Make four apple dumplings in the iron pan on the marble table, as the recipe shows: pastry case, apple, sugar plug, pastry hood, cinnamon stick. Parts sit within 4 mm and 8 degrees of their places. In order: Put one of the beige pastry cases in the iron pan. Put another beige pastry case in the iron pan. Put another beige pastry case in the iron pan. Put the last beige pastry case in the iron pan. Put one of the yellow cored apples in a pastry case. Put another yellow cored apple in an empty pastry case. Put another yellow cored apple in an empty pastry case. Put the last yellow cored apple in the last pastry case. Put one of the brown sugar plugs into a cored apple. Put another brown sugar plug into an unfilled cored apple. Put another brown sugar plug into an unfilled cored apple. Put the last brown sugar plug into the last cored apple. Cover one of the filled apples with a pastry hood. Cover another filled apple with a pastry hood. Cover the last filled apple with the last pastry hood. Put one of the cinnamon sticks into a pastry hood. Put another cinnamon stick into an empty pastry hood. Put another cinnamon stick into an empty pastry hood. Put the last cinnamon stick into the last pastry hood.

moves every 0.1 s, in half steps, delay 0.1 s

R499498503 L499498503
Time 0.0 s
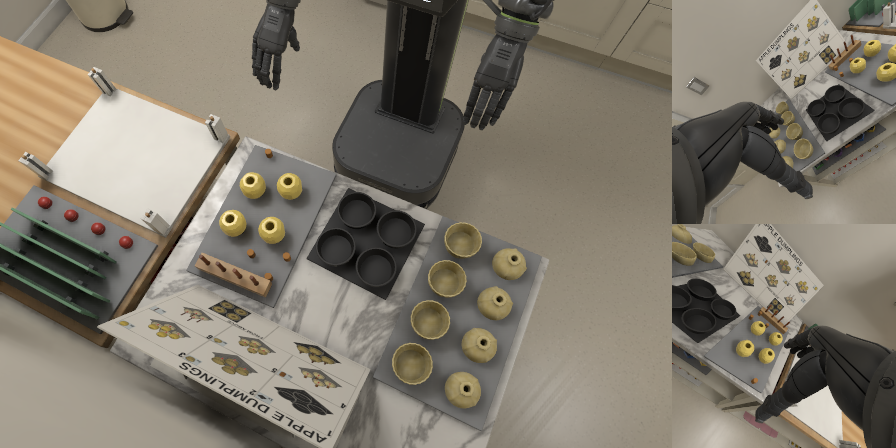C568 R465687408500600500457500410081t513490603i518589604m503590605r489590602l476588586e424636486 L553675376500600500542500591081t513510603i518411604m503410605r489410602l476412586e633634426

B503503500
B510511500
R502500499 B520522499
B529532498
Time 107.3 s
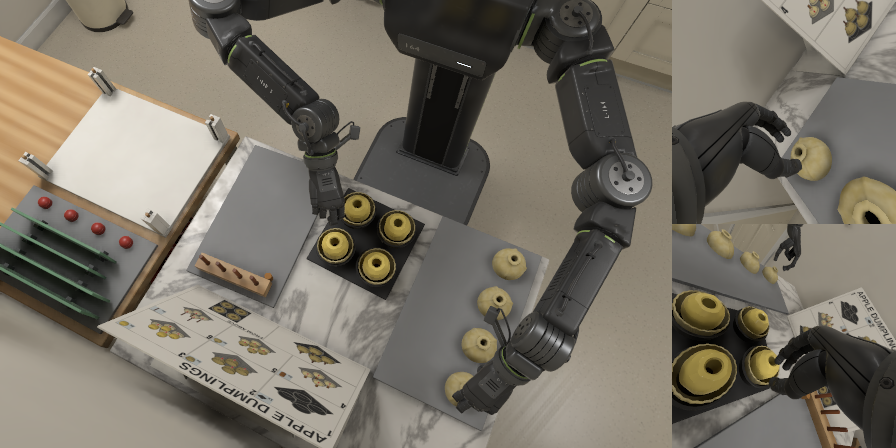C568 R486727347490599491527494404018t513524604i520554605m505555605r492534555l482533550e435667428 L550735260500600500571500570034t512484605i520438605m505438605r492466556l482467551e606687339

Ri500501500m500500501
Rt500496501i500506502m500497499
Rt499486502i498517502m499487488
Rt499475501i497527501m500483474
Rt500471498i495527497m501485466
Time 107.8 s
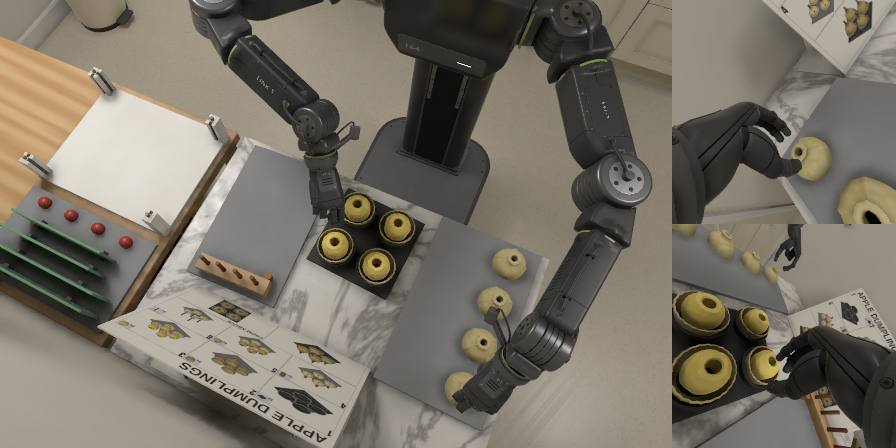C568 R486727347490599491527494404028t512515606i519566607m504546597r492534555l482533550e435667428 L550735260500600500571500570034t512484605i520438605m505438605r492466556l482467551e606687339

Rt501479497i495517496m501494474
Ri496508497m500500484
Rm500501493
hold
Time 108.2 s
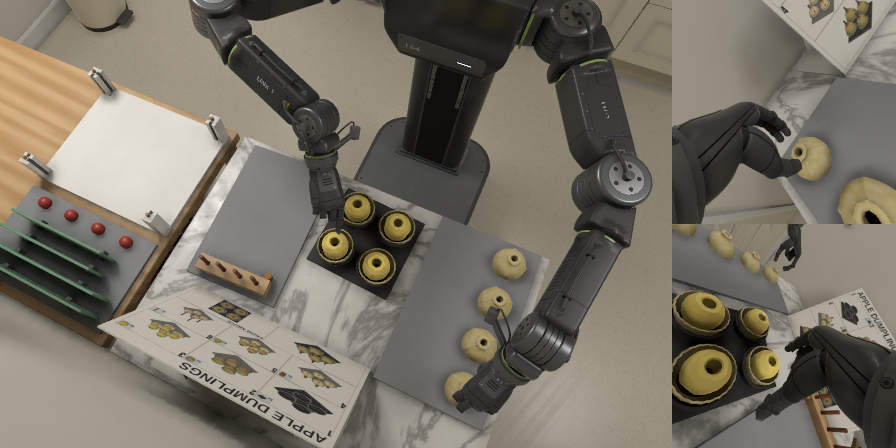C568 R486727347490599491527494404058t513491604i514586605m505536564r492534555l482533550e435667428 L550735260500600500571500570034t512484605i520438605m505438605r492466556l482467551e606687339

R496498501500498500500t500502501i499496501
R482500490498488504500t500508501i500490501
R464500481497474509500t500511501i500488500e499490506
R447500470493464512500t500511500i500491499e498488508
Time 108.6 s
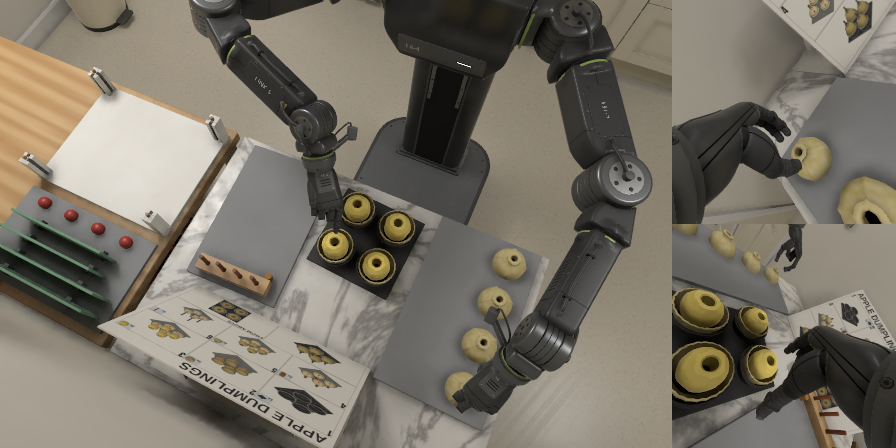C568 R484727346489599490531494405051t513494604i513579606m505536563r492534555l482533550e434667428 L550735260500600500571500570034t512484605i520438605m505438605r492466556l482467551e606687339

R437500465493458514500t500507500i500492499
R431500459490456514500t500505499i500489500
R429500458488456515500t500504498i500487500
R429502458488456515500t500509499i500488500
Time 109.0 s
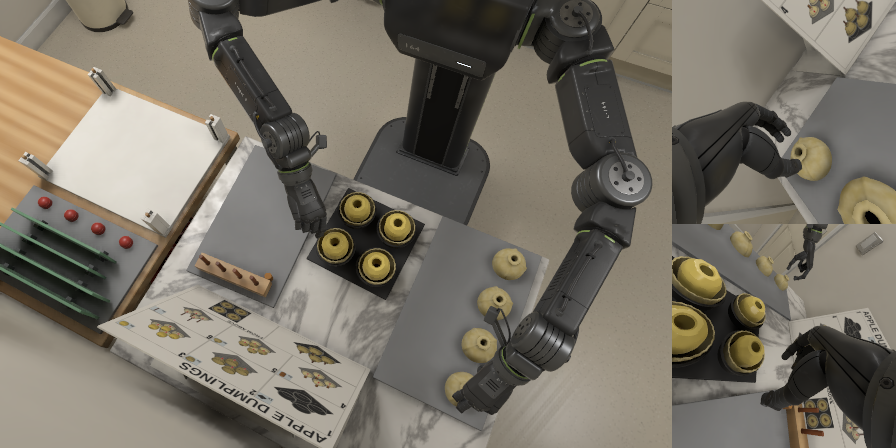C568 R474727339484597483553494416034t513504605i513566605m505536563r492534555l482533550e434666430 L550735260500600500571500570034t512484605i520438605m505438605r492466556l482467551e606687339

R429504458489456517500t500510500i500495500
R431512457491456515500t500511500i500496500
R434520457491456515500t500511500
R439532458490456514500t500502500i500494499m500500499
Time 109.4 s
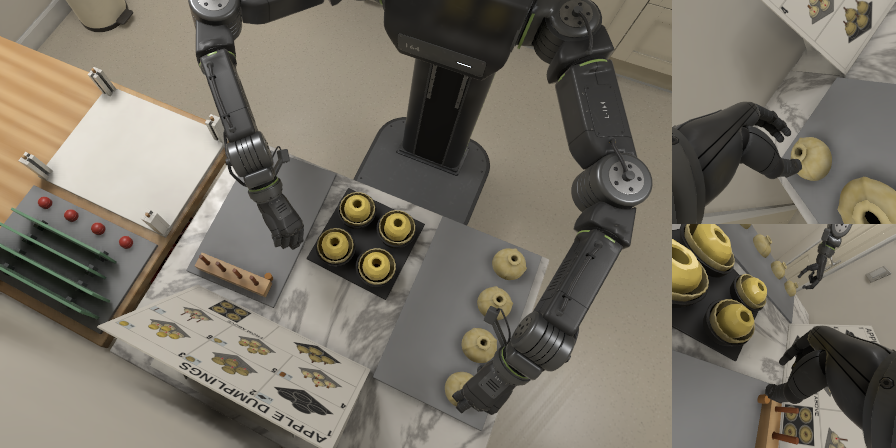C568 R461729331482595473574495433018t513516604i513558605m505536563r492534555l482533550e434671428 L550735261500600500571500570034t512484605i520438605m505438605r492466556l482467551e606687339

R448542460490458514500t499500500i500499500
R462550467492462513500t499500500
R478552474493470512500t500505499i500497499
R490540485494480509500t500502500i499501500m500500501
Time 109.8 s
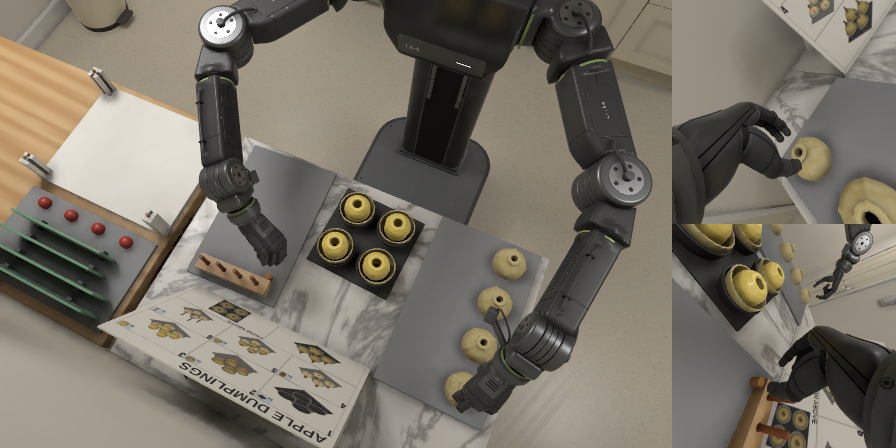C568 R453736324483592465588498453015t512519604i513555605m505536562r492534555l482533550e437682422 L550735260500600500571500570034t512484605i520438605m505438605r492466556l482467551e606687339

R496524493t501502500i500499500
Rt501506499i501496499m500500499r500500499l500500499
R499504503t500501500i500502500m500501500r499500500l500500501
hold
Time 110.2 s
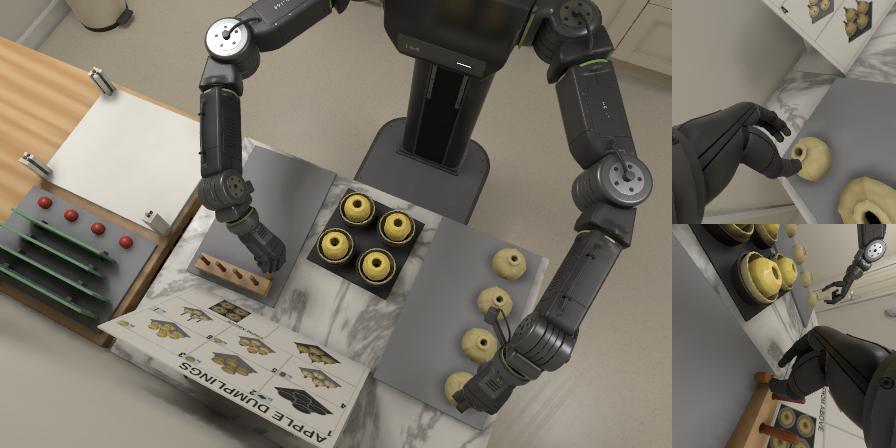C568 R452740322483591461591500458008t513524604i514552604m505536562r492534555l482533549e439686420 L550735260500600500571500570034t512484605i520438605m505438605r492466556l482467551e606687339

R501500502i499504501m500500501r500500501
hold
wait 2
R499514496500502500500
R496528491e516512480
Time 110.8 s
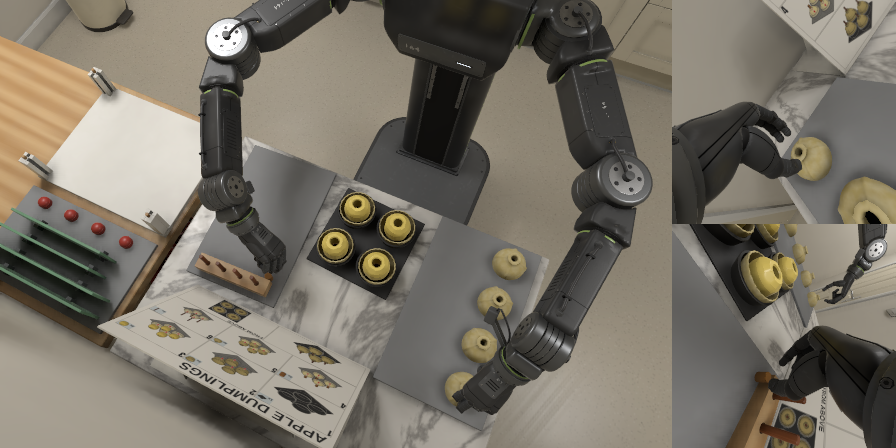C568 R452740322482591461591500458012t513522604i513557605m505537563r492534556l482533550e439687419 L550735260500600500571500570034t512484605i520438605m505438605r492466556l482467551e606687339

R494536487500504500500
R495530489
R497520492
R497514495500502500500
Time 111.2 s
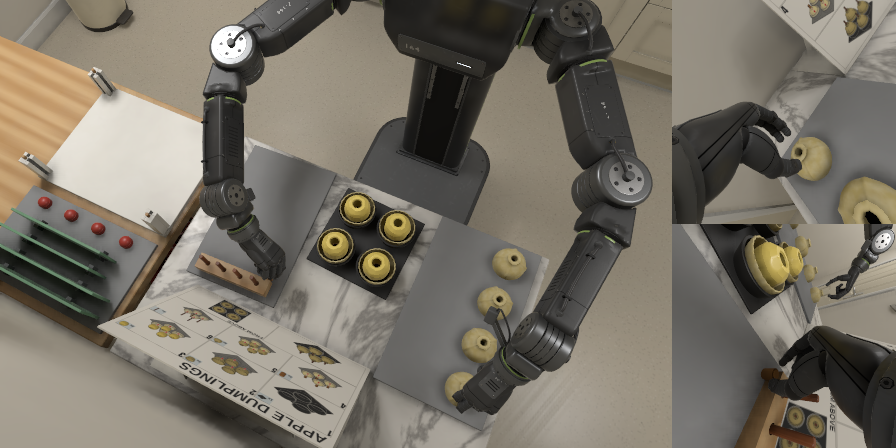C568 R451746320482591462590500457012t513522604i513557605m505537563r492534556l482533550e441689417 L550735260500600500571500570034t512484605i520438605m505438605r492466556l482467551e606687339

hold
R500504500t500502500i500497500
R501502502t500505500i500495500
Ri500495500
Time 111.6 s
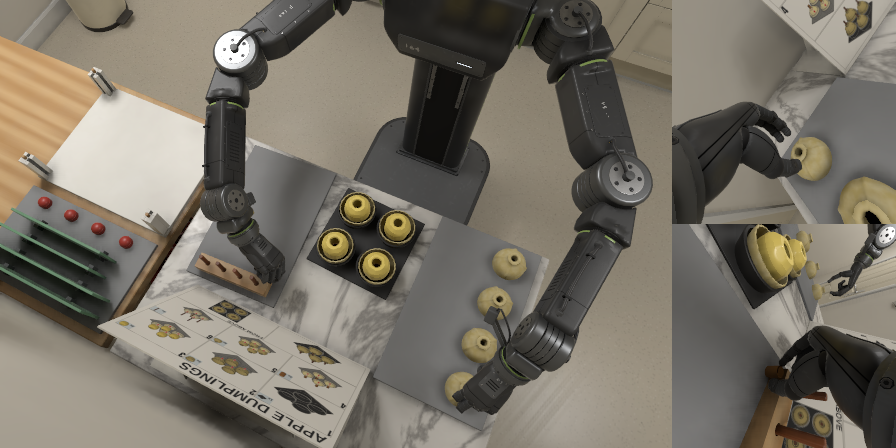C568 R450748319482591462590500456011t513522604i513556605m505537563r492534556l482533550e443690416 L550735260500600500571500570034t512484605i520438605m505438605r492466556l482467551e606687339

Rt500504500i501495500
Rt500502500
Rt500503499i501495498m500500499r500500499l500500499
Rt501508498i501491497m500500497r500500497l500500498
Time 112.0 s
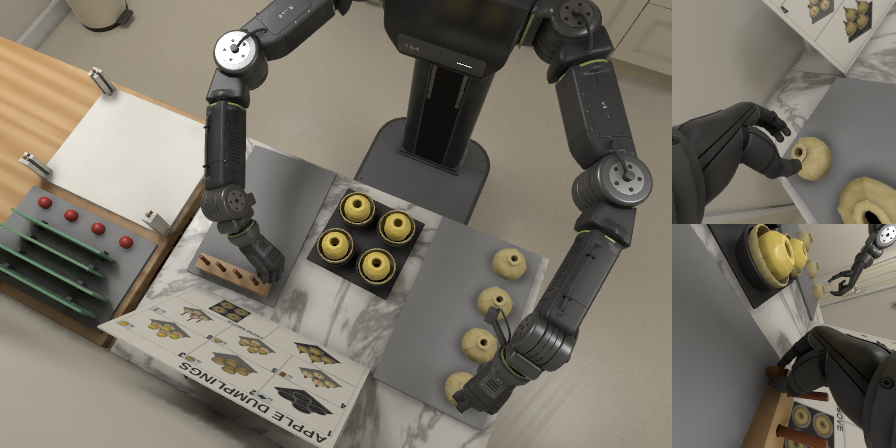C568 R450748319482591462590500456006t513526605i513552606m505537563r492534556l482533550e443690415 L550735260500600500571500570034t512484605i520438605m505438605r492466556l482467551e606687339

Rt501509497
R502496503t501510497m500500497l501500498
R504484509m500500497r500500498l501500498
R508466516r500500498
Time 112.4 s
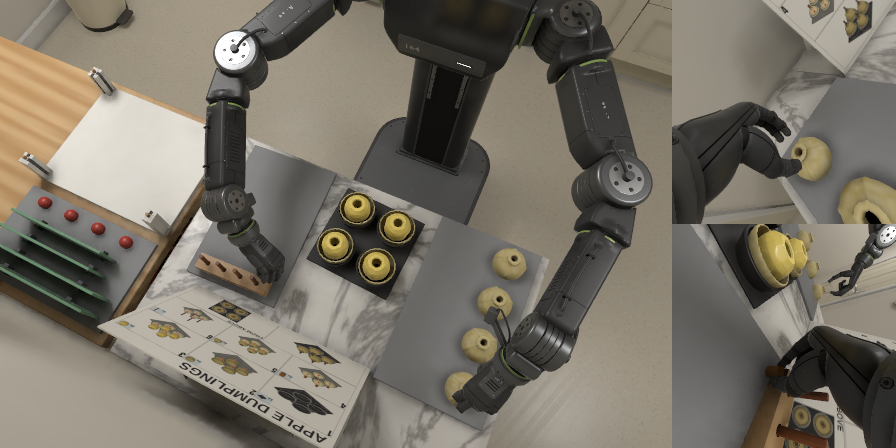C568 R450748319482591462590500456004t513527604i513551605m505537560r492534553l482533548e443690415 L550735260500600500571500570034t512484605i520438605m505438605r492466556l482467551e606687339

R517438530500502500500t500508498i501491497m500500497r500500498l500500498
R528418539
R552414547500502500500m500500497r500500498l500500498e469436544
R576424551500502500500
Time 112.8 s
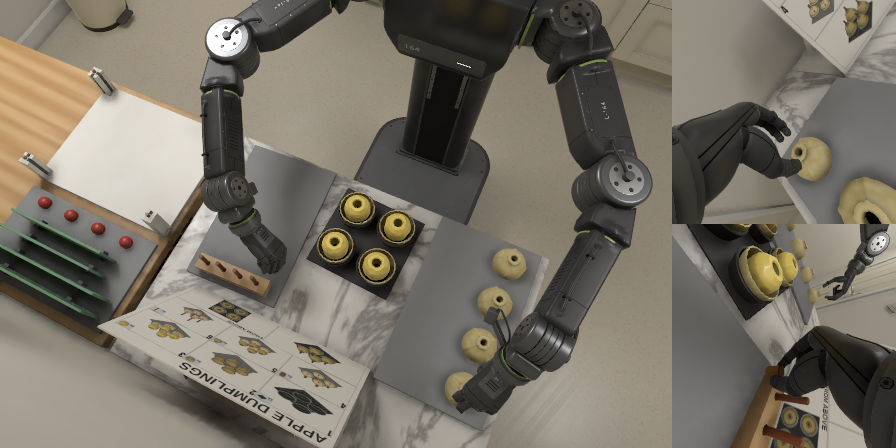C568 R453740322481591462589500455004t513527604i513551605m505537556r492533551l482533546e438685420 L550735260500600500571500570034t512484605i520438605m505438605r492466556l482467551e606687339

R601450549500504500500
R617474543t501509498m500501498r500501498l500501498
R626492540502502499500e508460490
R628498538502502499500e516456477
